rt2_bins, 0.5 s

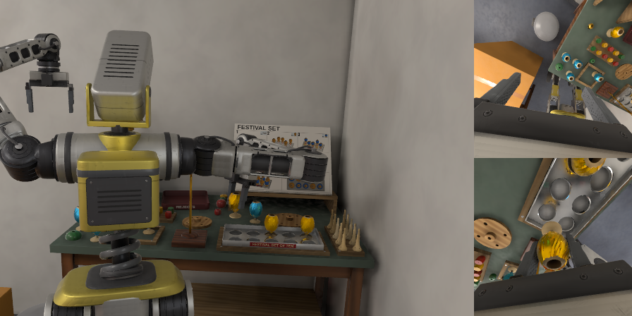R 244 -370 128, -9 18 -98, -88 -47 0, 47. L 430 222 423, 0 0 -100, -2 -100 0, 110. Base. Camera -972 -19 547, 94 -27 -20, -27 -96 4

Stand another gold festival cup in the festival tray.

0 96 136 92 127 128 128 158 128 128 128 128 128 128 0 128 128 128
